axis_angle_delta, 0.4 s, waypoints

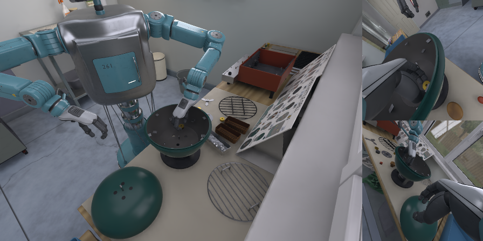R 479 -139 1003, 6 8 -99, 54 84 10, 33, tips 15 23 124, 23 71 125, 7 71 125. L 467 201 909, -6 5 -100, -49 87 7, 29, tips 15 -25 124, 24 -69 125, 6 -69 125. Base. Camera 1033 8 1492, -69 23 -68, 37 93 -5

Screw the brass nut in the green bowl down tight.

right position: 0.0 0.0 0.0; gripper: 3.3; thumb: 0.0 0.0 0.0; index: 0.0 0.0 0.0; middle: 0.0 0.0 0.0
left position: -0.1 -0.4 -0.2; rotation: 0.04 -0.04 1.00 45.5; gripper: 3.1; thumb: 0.0 0.1 0.0; index: 0.0 0.0 0.0; middle: 0.0 -0.1 0.0
base: 0.0 0.0 0.0
